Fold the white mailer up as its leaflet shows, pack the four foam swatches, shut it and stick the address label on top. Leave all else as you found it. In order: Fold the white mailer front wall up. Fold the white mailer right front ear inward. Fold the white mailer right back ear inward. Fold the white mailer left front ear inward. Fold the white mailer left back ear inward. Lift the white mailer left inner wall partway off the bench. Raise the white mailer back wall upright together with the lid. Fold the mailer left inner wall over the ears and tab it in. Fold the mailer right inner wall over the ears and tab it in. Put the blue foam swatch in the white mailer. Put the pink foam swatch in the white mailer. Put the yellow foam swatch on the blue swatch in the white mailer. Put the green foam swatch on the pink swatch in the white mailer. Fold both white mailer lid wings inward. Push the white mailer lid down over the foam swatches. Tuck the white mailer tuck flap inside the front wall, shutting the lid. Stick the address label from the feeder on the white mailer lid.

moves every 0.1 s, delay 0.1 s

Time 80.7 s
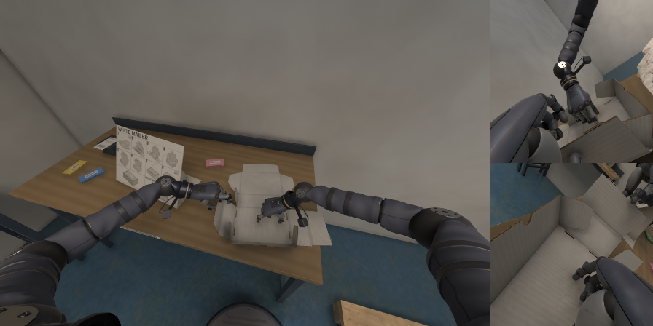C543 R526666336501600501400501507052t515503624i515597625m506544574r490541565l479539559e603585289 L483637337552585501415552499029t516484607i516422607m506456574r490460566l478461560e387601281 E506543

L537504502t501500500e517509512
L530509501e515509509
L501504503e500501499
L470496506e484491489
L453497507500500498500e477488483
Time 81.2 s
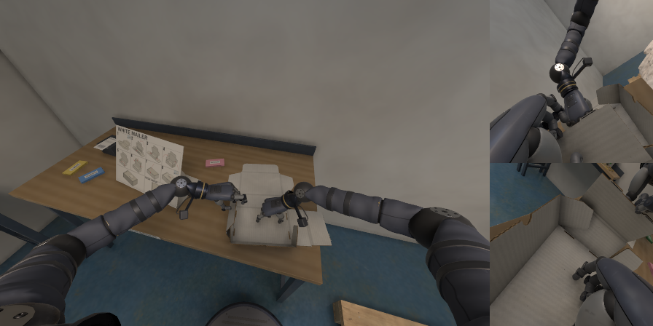C543 R526666336501600501400501507052t515503624i515597625m506544574r490541565l479539559e603585289 L490637337552585501415552499029t516484607i516422607m506456574r490460566l478461560e391603284 E506543

L450502506
L451505506t499500500
L457502507499500501500t500496499i500504500
L483493508499500510500t501488499i501512500
L511484511499501519500t501488500
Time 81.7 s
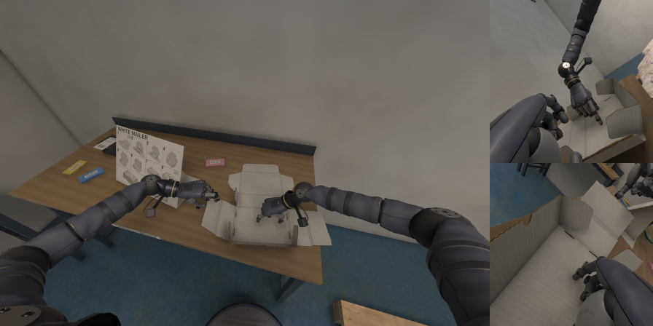C543 R526666336501600501400501507052t515503624i515597625m506544574r490541565l479539559e603585289 L466637338552585501415552499026t516482606i516425607m506456574r490460566l478461560e381597276 E506543

L529485526499501522500t500499500i500500499
L534493541499501521500t500498499i500501498m500500498r500500498l501500498
L535498550499502519500t500501500i500503500m501500500r500500501l501500500
L534502552500502518500t500502500i500502501m500500501r500500501e553488555
L533508550500502517500t501497499i501506499m500500499r500499499l500500499
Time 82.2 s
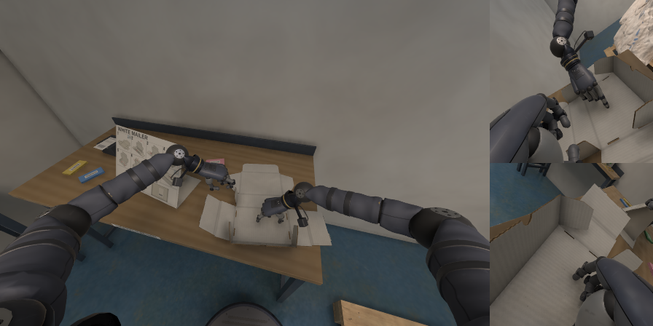C543 R526666336501600501400501507052t515503624i515597625m506544574r490541565l479539559e603585289 L482632357514599500401514502014t517475606i517433607m507456574r490460566l479461560e400589303 E506543

L529517545500502515500t500499500i500501500m500500501r500499500l500501500
L519535529500501509500t501494499i501504499m500500499r500500499l500500499
L508548513t500499501i500499501m500500501r500500501l500500501
L500538504t500498500i500502500
Lt500496499i500505499m500500497r500500498l500500498
